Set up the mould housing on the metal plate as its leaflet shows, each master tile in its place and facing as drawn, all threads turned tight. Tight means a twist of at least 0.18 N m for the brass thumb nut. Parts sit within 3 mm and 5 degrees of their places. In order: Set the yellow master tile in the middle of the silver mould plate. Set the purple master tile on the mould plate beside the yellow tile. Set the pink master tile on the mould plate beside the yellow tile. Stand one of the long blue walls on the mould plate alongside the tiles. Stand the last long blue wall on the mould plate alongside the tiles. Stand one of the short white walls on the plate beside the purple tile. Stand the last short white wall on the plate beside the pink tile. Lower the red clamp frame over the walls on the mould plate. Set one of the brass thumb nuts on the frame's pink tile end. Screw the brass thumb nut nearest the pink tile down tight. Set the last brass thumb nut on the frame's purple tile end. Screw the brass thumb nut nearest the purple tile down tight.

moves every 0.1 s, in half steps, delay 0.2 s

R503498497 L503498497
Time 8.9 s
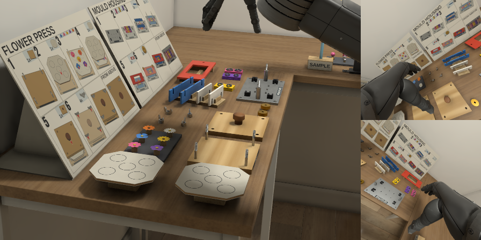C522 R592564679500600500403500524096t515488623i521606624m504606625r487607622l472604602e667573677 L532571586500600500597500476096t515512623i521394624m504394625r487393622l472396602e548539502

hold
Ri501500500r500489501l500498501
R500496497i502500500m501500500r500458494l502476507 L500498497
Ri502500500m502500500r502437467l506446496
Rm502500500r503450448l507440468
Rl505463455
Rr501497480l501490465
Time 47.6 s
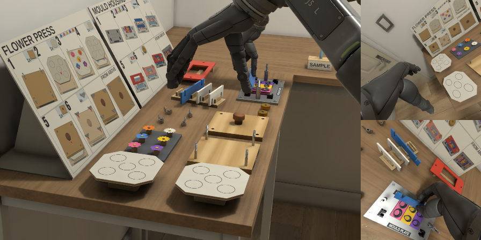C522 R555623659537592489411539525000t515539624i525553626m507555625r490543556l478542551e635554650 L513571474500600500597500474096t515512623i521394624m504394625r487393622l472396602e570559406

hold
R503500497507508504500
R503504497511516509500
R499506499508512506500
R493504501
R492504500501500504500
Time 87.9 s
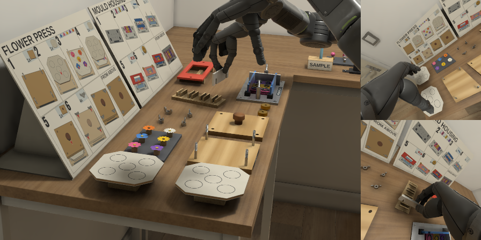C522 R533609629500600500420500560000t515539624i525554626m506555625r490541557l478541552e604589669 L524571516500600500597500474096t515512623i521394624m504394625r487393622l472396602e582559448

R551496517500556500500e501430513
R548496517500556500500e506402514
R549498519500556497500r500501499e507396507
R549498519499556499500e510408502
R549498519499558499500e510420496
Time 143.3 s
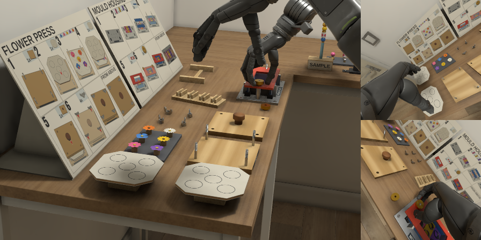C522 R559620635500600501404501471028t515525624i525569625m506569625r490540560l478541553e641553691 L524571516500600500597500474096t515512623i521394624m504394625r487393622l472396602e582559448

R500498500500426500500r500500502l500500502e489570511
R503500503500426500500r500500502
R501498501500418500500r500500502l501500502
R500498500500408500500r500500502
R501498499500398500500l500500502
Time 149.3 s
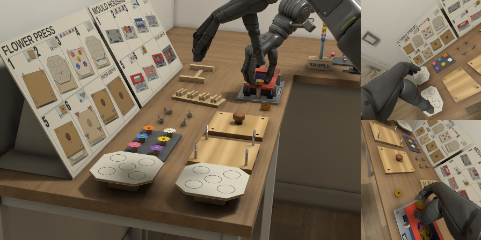C522 R559620635500600500414500449029t515525624i524568625m506569625r490540565l479539558e641557693 L524571516500600500597500474096t515512623i521394624m504394625r487393622l472396602e581560449

R503498503500420500500i500501500
R503502500500408500500
R499498499500394500500
R499498499500386500500e414512458
R500498500500380500500
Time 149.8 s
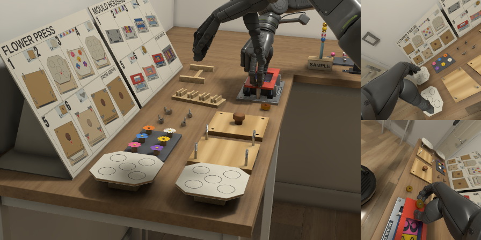C522 R559620635501600500472500404029t515525624i524569625m506569625r490540565l479539559e630568690 L525571516500600500597500474096t515512623i521394624m504394625r487393622l472396602e582559448

R500498500501378501500e402502434
R501498499501388501500t500503500i500498500m500496500
R501498499500432500500t500505500i500496500m500495500
R501498501501476499500m500495500
R503498503t500505500i500496500m500495500
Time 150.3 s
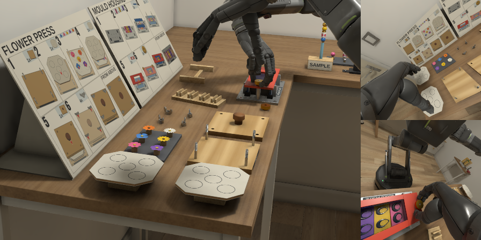C522 R558620635500600499567499426026t515526624i524568625m506567625r490540565l479539559e610570676 L524571516500600500597500474096t515512623i521394624m504394625r487393622l472396602e582559448

Rt500499500i500496501m500499500
R503500503501502501500i500496500m500500499
Rt501510498m500494498
Rt503526491i498490496m499486494r500500498l500500498
R501498501500510500500t505539483i497482493m499480491r500500497
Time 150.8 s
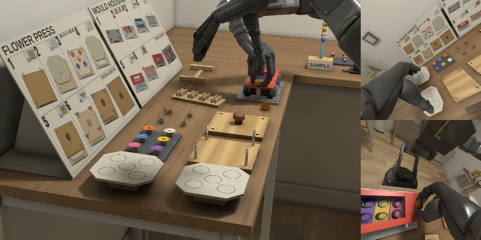C522 R558620635500600500570500428022t515527625i524564626m506565626r490540565l479539559e609570676 L524571516500600500597500474096t515512623i521394624m504394625r487393622l472396602e582559448

R501498501500546500500t505540480i497480492m499478489l501500497e529496524
R503498503500580500500t503532486i498484494m499483492r500500497
R504498501500598500500t503528489i498487495m498484493r500500497l501501498e572496553
R504498501500602500500t506532486i497486494m496481491l500500498
R503498500499602501500t507535483i496484494m498480490r500500497l500500498
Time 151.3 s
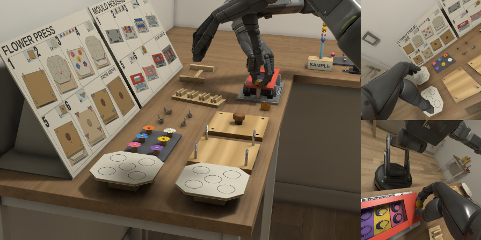C522 R558620635501600500537500407016t513531624i525562625m507564626r490540562l479539556e619569684 L524571516500600500597500474096t515512623i521394624m504394625r487393622l472396602e582559448

R501498501500600503500t508539481i496483493m499478489l500500498e580488539
R503498500500598503500t507535484i497484494m501481491r500501497l500501498
R503498500500594500500t505531486i497484494m500483492l500501498e558468519
R504498499497586500500t506535483i497483493m497481490
R503498500499580501500t507538480i496481492m499479489r499501499l500501499
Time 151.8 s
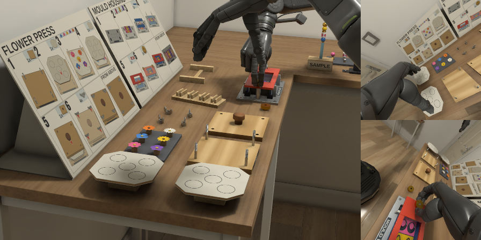C522 R558620635500600500450500414016t514532624i525563625m507563625r490541558l479540553e638565693 L524571516500600500597500474096t515512623i521394624m504394625r487393622l472396602e582559448

R501498499500576500500t507533485i497484494m500481491l500501499e510472499
R501498499500576500500e500482497 Le497502500
R504498499500576500500t511537482i497483493m495478489r500501499e489512497
R503498500500582500500t512539481m496477489e473526496
R500498500500592500500i496482493m500478489
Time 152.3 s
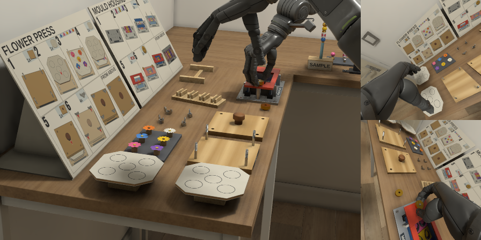C522 R559620635500600500405500467016t511532624i524562625m508564625r490542556l478542551e641561693 L524571516500600500597500474096t515512623i521394624m504394625r487393622l472396602e582559448

R500496497500574500500t511537481i495481492m501482491
R503496492500536500500
hold
hold
R500496494499502499500t513538481i496479492r500501500
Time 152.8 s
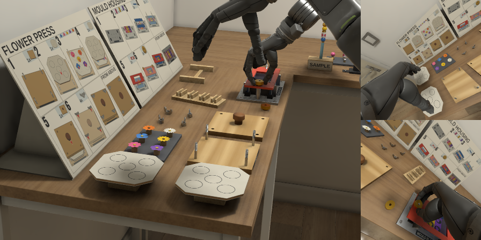C522 R559620635499600500403499522014t511533623i525563625m506560625r490543556l478542551e634563691 L524571516500600500597500474096t515512623i521394624m504394625r487393622l472396602e582559448

R500496494499512499500
R500496494500524500500t514538480
R500496494501532499500
R500496494501532499500
R500496494500520500500
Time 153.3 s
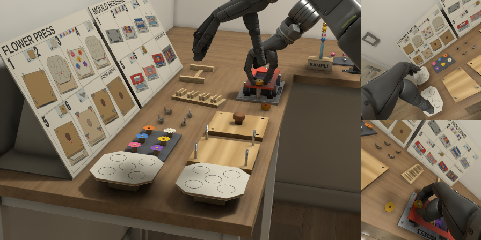C522 R559620635499600500406499534014t511533623i525563625m506560624r490543556l478542551e630562689 L525571516500600500597500474096t515512623i521394624m504394625r487393622l472396602e582559448

hold
Rt516538480i496479491
hold
R500496494499502499500
R499496493499514499500
R499496493499526499500
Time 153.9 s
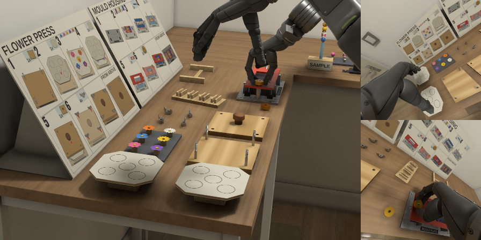C522 R559620635499600500411499545013t512533623i526563625m506559624r490543556l478542551e628562688 L525571516500600500597500474096t515512623i521394624m504394625r487393622l472396602e582559448

R497496491500530500500i494477490m500488493
R496496493500530500500e466490477
R496496493500520500500t516538480m500488494
hold
Rt518538479i493477490
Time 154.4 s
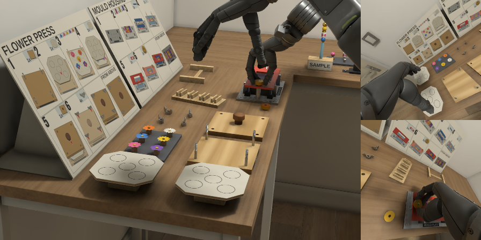C522 R559620635499600500423500563011t510534623i527562625m506557623r490543556l478542551e622561685 L525571516500600500597500474096t515512623i521394624m504394625r487393622l472396602e582559448

hold
Rt515530487i492481492m500490495
Rt505510497i494493498m500497499
Rt499499500i499501500m500501500
Rt500499500i500501500m500502500
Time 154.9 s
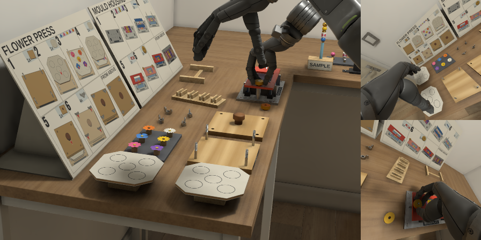C522 R559620636499600500424499565011t511533623i528562625m506557623r490543556l478542551e622561685 L525571516500600500597500474096t515512623i521394624m504394625r487393622l472396602e582559448

Rt501499500i500503500m500502500
R499496493499498499500t502499500i500503500m500503500
Rt503495500i500506500m500506500r500499501l500499501
Rt505490500i498509500m501513501r500500503
R500498497501498499500t506490500i497506500m501513501r500499504l501498505
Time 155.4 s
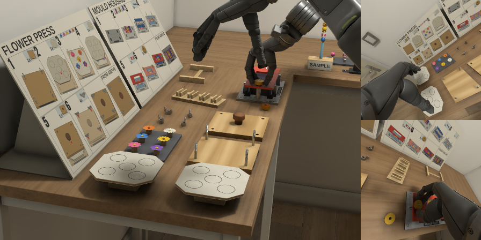C522 R559620635500600500423500564018t509530624i528565625m505561624r490543556l478542551e622560685 L524571516500600500597500474096t515512623i521394624m504394625r487393622l472396602e582559448

Rt503495500i497502500m501508501r500499503l501499504
R503498500500494500500t501503501i497497501m500499501r500498507l501499507
R503498500500470500500t500507500i498499500m500497500
R503498500500442500500t502519497i498493499m500491498r500499502l500500501
R504498501500430500500t500501500i500499500m500499500r500500502l500500501
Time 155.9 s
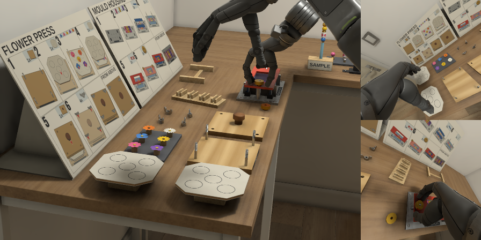C522 R558620634500600500420500560034t515522624i524571625m506572625r490541563l479539558e624561686 L524571516500600500597500474096t515512623i521394624m504394625r487393622l472396602e582559448

R503498503500432500500t501509498i500494499m500495499r500500499l500500499e558506527
R500498503499456501500t501519493i499489497m499491497r500500497l500500498
Rt503534484i498482494m499484493r500500497l501500497
Rt503533484m499486494r500500497
R500498500500502500500t503534484i498482494m500484494r500500497l501501498
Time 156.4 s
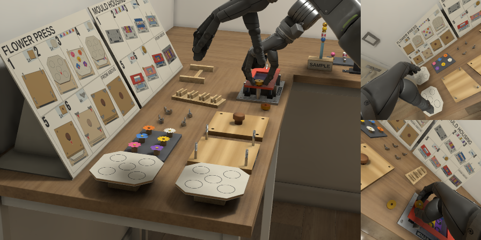C522 R559620634500600500401500515018t516532623i523564624m506565624r490540563l479539557e635563691 L525571516500600500597500474096t515512623i521394624m504394625r487393622l472396602e582559448

Rl500500498
Rt504534483r500500497l500500498
R500498500500502500500t504535483i497484494l500500498
R500498500500506500500
R500498500500516500500r500501498l500501498
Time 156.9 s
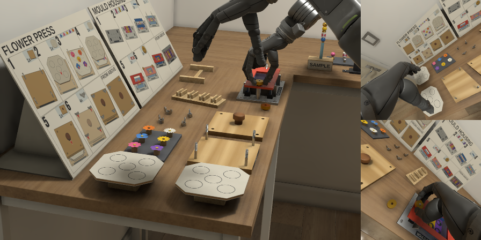C522 R559620635500600500401500515016t516532623i524563624m507564624r490540559l479540554e635563691 L524571516500600500597500474096t515512623i521394624m504394625r487393622l472396602e582559448

R500498500500528500500
R500498500500534500500
R500498500500534500500r499501499l500501499
R500498503500522500500
R500498503500510500500t508536482m498483492r499501499
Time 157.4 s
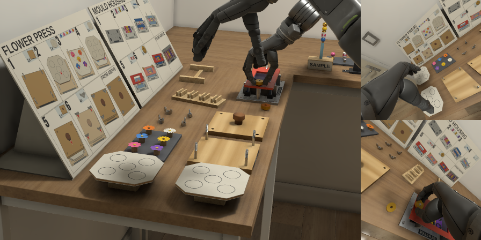C522 R559620634500600500406500533017t513532623i524562624m507565624r491541557l478541552e630562689 L524571516500600500597500474096t515512623i521394624m504394625r487393622l472396602e582559448

hold
hold
hold
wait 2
R503498506500512500500
R501498504500524500500t508535483r500501500
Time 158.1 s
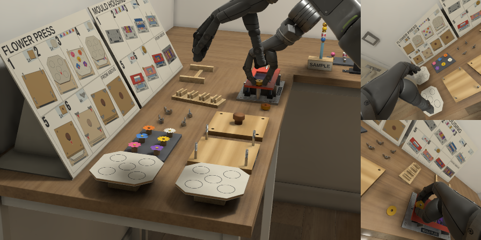C522 R558620634500600500408500539016t514532623i524561624m505565624r490542556l478542551e629562688 L524571516500600500597500474096t515512623i521394624m504394625r487393622l472396602e582559448

R501498504500528500500
R501498504500526500500e476488484
R503498506500518500500
hold
R503498506
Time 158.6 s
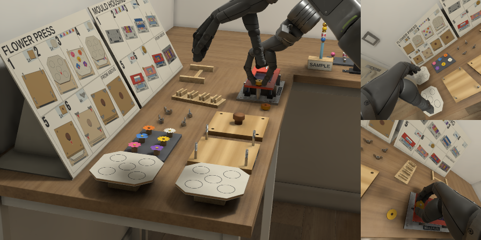C522 R558620634500600500416500554015t515533623i524561624m505565624r490543556l478542551e624561686 L524571516500600500597500474096t515512623i521394624m504394625r487393622l472396602e582559448

hold
hold
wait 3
R503498506500516500500
R503498506500528500500
R503498506501524499500
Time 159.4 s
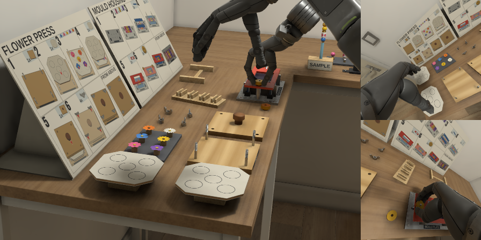C522 R558620634500600500417500556015t515532623i524561624m505565624r490543556l478542551e623560685 L524571516500600500597500474096t515512623i521394624m504394625r487393622l472396602e582559448

hold
R503498506
hold
Rm501482491
hold
hold
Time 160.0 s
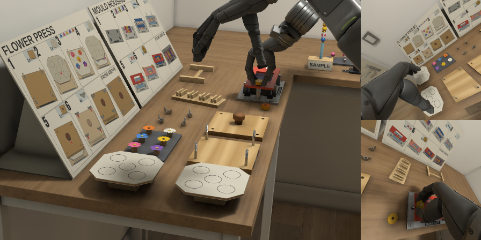C522 R558620634500600500424500565015t514532623i524561624m505565624r490543556l478542551e621560684 L524571516500600500597500474096t515512623i521394624m504394625r487393622l472396602e582559448

hold
Rt504519493i498492497m500491496
Rt499500500i499500500m500499500
Rt500499500i500501500m500501500
Rt500499500i500501500m500501500
Rt501499500i500501500m500502500
Rt500499500i500502500m500503500
R501498501t500493500i499507500m500505500r500500503l500499503
Rt501492500i499508500m500503500r500499504
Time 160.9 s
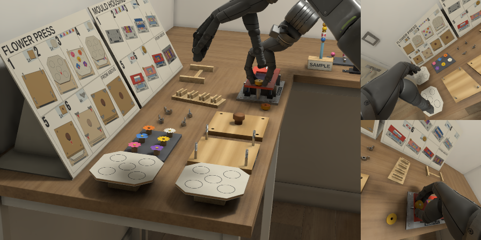C522 R558620634500600500424500566022t514529624i525564624m505567625r490543556l478542551e621560684 L524571516500600500597500474096t515512623i521394624m504394625r487393622l472396602e582559448

Rt501494501i499505501m501502501r500498507l501498506
Rt501499501i500501501
Rr500501503l500500503
Rt500501500r500500502l500500502
R503488500
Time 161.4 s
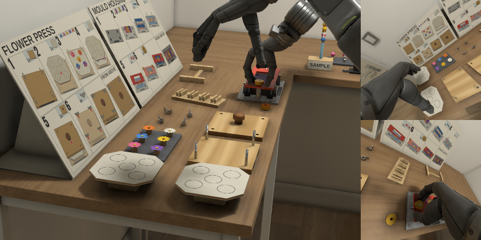C522 R558620634500600500425500566034t515522625i524571625m506572625r490541563l478539558e621560684 L524571516500600500597500474096t515512623i521394624m504394625r487393622l472396602e582559448

R503472500r500499502
R501462499499496501500t500499500i500501500l501500501
R501464496500488500500
R504472490500476500500
R507482485500460500500
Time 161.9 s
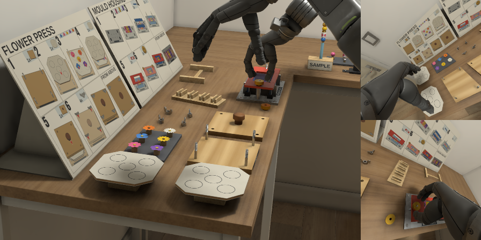C522 R558614634500600500422500563035t515522624i524572625m506572625r490541566l479539559e622558684 L524571516500600500597500474096t515512623i521394624m504394625r487393622l472396602e582559448

R507492482500450500500e530500516
R507498479500446500500
R506498477499444501500
R506500477499444501500
R507498479500444500500
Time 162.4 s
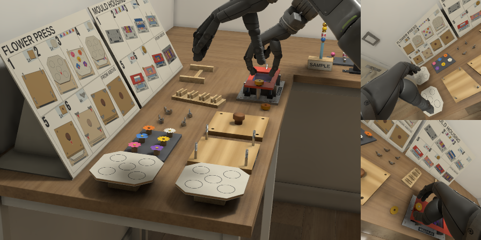C522 R559612629500600500403500524035t515522624i524572625m506572625r490541566l479539559e629559688 L524571516500600500597500474096t515512623i521394624m504394625r487393622l472396602e582559448

R507498479500444500500
R506498477500444500500
R506498477500444500500e511504506
R506498480499444501500e508504503
R506498480499444501500e504504501
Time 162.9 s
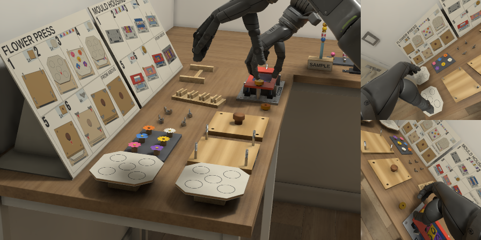C522 R561612623500600501404500473035t515522624i524572625m506572625r490541566l479539559e634561691 L524571516500600500597500474096t515512623i521394624m504394625r487393622l472396602e582559448

R506504480500450500500
R506518483500458500500
R504536487500470500500
R504550493500480500500
R503548497500490500500
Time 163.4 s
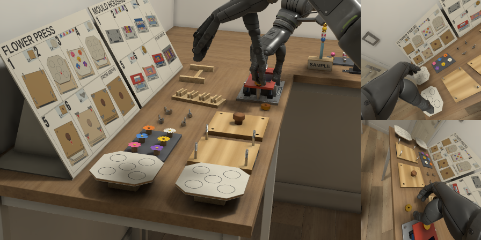C522 R561616618500600500423500437035t515522624i524572625m506572625r490541566l479539559e633564691 L524571516500600500597500474096t515512623i521394624m504394625r487393622l472396602e582559448

R503532500
R503516500
R503506500500500500500
hold
R503500500
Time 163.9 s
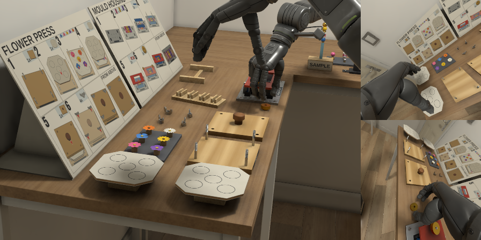C522 R562624618500600500426500433035t515522624i524572625m506572625r490541566l479539559e633568691 L524571516500600500597500474096t515512623i521394624m504394625r487393622l472396602e582559448

hold
hold
hold
R501506501
R501516501
R501526501
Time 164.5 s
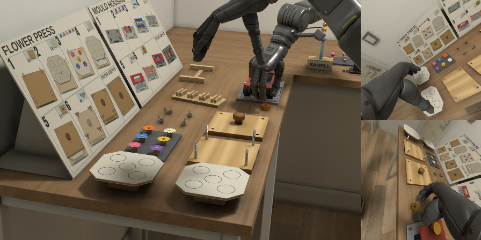C522 R562625618500600500426500433035t515522624i524572625m506572625r490541566l479539559e633569691 L524571516500600500597500474096t515512623i521394624m504394625r487393622l472396602e582559448

R503526500
R503522500
R503516500t500503500i500497500m500497500
R500510500t500505500i500495500m500495500
R500504500t500505500i500495500m500495500
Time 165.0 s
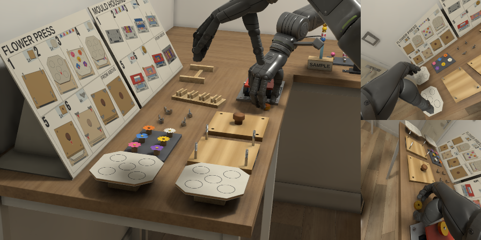C522 R562631618500600500426500433034t515522624i524571625m506571625r490541566l479539559e632571691 L524571516500600500597500474096t515512623i521394624m504394625r487393622l472396602e582559448

Rt500505500i500495500m500495500
Rt500504500i500495500m500495500
Rt500504500i500495500m500494500
Rt500499500i500494500m500499500
Rt500504499i499498499m500498499
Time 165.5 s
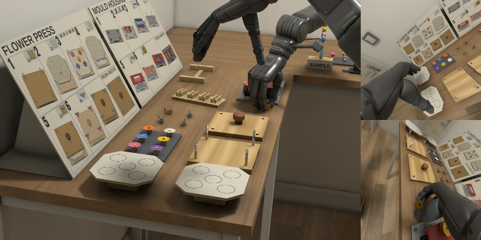C522 R562632618500600500426500433021t515528625i524564626m506564626r490541566l479539559e632572691 L524571516500600500597500474096t515512623i521394624m504394625r487393622l472396602e582559448

Rt501511497i499497499m500496498r500500498l500500498
Rt501513497r500500497
R503494500i499496499l501500497
R503486500i499494498m500494498r500500497
R503470500r500500497l501501498e500482500
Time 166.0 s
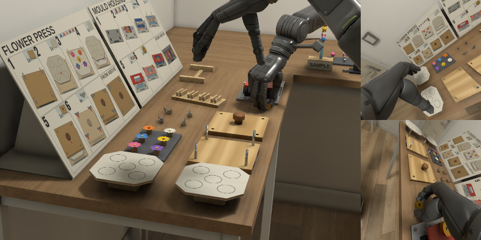C522 R562632618500600500426500433019t516529624i524563626m507563626r490541563l479539557e632572691 L524571516500600500597500474096t515512623i521394624m504394625r487393622l472396602e582559448

R503454503500498500500l500500498e504476501
R504434516500490500500r500500497l500500498e516476504
R504418533500480500500
R509430561500466500500t500511497m499494498r500501497l500501498
R512452586500452500500t500512497l500501498
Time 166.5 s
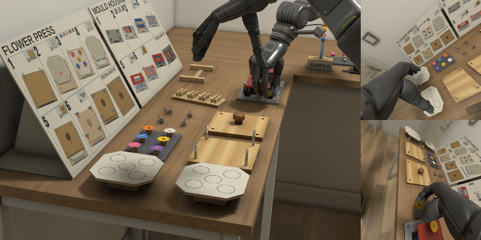C522 R562618621500600500431500428019t516529624i524563625m507563626r490540559l479540554e635566692 L524571516500600500597500474096t515512623i521394624m504394625r487393622l472396602e582559448

R515474603500442500500t500513496i499494498m499493497r500501498l500501498
R516490605500440500500t501515496i499493498r500501498
R516498605500438500500l500501499e501510501
R516498605500438500500m500493497r499501499e489504497
R515498606501440499500e476502493
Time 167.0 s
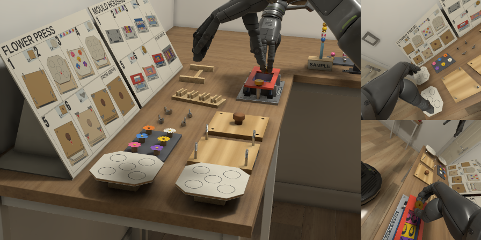C522 R566612646500600500473499404018t515530624i524563625m506563625r490542556l478541551e642570694 L524571516500600500597500474096t515512623i521394624m504394625r487393622l472396602e582559448

R516502605501440499500e468502490
R515504601501442499500e462500487
R513506591501448499500e461500486
R511508562504462499500
R507510535504478499500
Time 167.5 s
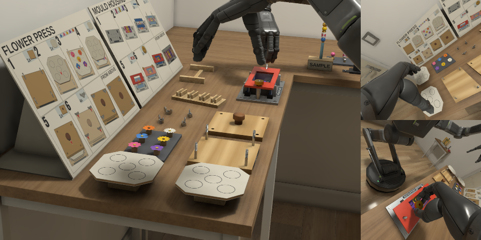C522 R569612673499600498525498403018t516530624i524563625m506563625r489542556l478542551e635570692 L524571516500600500597500474096t515512623i521394624m504394625r487393622l472396602e582559448

R504508518504490499500
R503504509503494500500
R503502503
R501500501
hold
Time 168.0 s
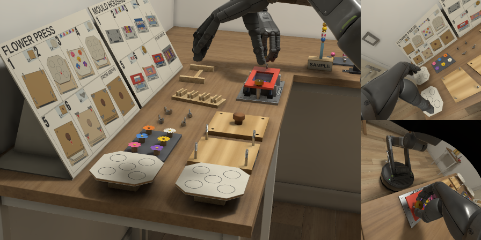C522 R570614678500600500536500407018t516530624i524563625m506563625r489542556l478542551e633571691 L524571516500600500597500474096t515512623i521394624m504394625r487393622l472396602e582559448

hold
Rt500514496r500501500
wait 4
R501498496
hold
hold
hold
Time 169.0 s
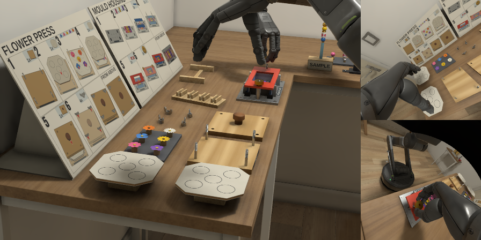C522 R570614678500600500536500407018t515530624i524563625m506563625r490543556l478542551e633571691 L524571516500600500597500474096t515512623i521394624m504394625r487393622l472396602e582559448

R503498500
R503500500
R504504499
R504506499
R503506500
R500504500
